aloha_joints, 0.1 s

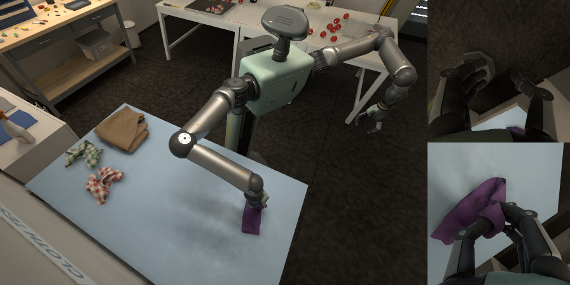R joints 97 69 -113 112 -63 14 32, 433 -291 873, -7 35 -93, -18 92 36, 10, tips 0 -15 145, 23 4 147, 0 12 147, -23 3 146. L joints 146 73 -143 121 -84 12 -62, 406 420 994, 0 0 -100, 97 -23 0, 43, tips 0 31 145, 23 -30 146, 0 -30 147, -23 -30 147. Torso joints 729. Base. Camera 649 -659 1824, -53 29 -80, 48 88 0
[2.541, 1.280, -2.498, 2.109, -1.463, 0.213, -1.081, 0.34, 0.000, 0.031, 0.145, 0.023, -0.030, 0.146, 0.000, -0.030, 0.147, -0.023, -0.030, 0.147, 1.687, 1.200, -1.970, 1.959, -1.092, 0.240, 0.558, 0.08, 0.000, -0.015, 0.145, 0.023, 0.004, 0.147, 0.000, 0.012, 0.147, -0.023, 0.003, 0.146, 0.729, 0.000, 0.000, 0.000]

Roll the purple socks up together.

[2.541, 1.280, -2.498, 2.109, -1.462, 0.213, -1.080, 0.35, 0.000, 0.031, 0.145, 0.023, -0.030, 0.146, 0.000, -0.030, 0.146, -0.023, -0.029, 0.146, 1.654, 1.241, -1.949, 2.011, -1.036, 0.213, 0.692, 0.00, 0.000, -0.005, 0.141, 0.023, -0.001, 0.145, 0.000, 0.006, 0.145, -0.023, -0.002, 0.145, 0.729, 0.000, 0.000, 0.000]
